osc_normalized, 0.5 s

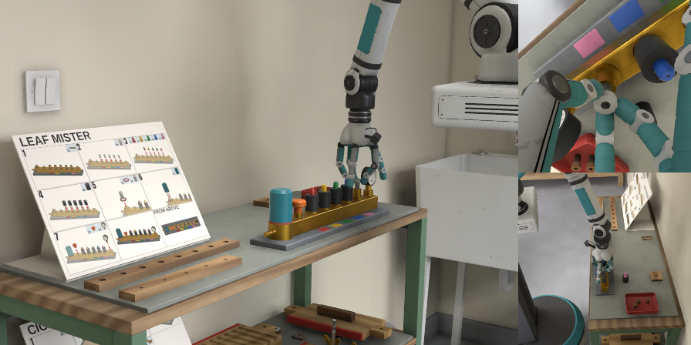R 446 -235 113, 0 0 -100, 98 -19 0, 16, tips 0 -16 146, 98 -32 141, 10 13 146, -9 13 146, -89 -29 145. Camera -163 1670 441, 42 -89 -16, -90 -43 1

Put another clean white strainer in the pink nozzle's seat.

[-0.004, 0.000, -0.061, 0.000, 0.000, 0.000, 0.99, 0.000, 0.000, 0.000, 0.000, 0.000, 0.000, 0.000, 0.000, 0.000, 0.000, 0.000, 0.000, 0.000, 0.000, 0.000]
